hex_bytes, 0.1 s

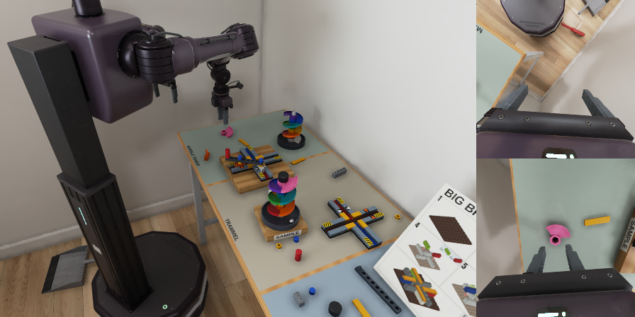R -81 717 1275, 1 100 0, 50 -1 -87, 40. L -354 666 1406, 0 100 0, -81 0 58, 110. Base. Camera 797, -1 59 81, 100 2 0

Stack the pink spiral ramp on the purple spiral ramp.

8017FF82C800800800A38800800800800800800000800800800
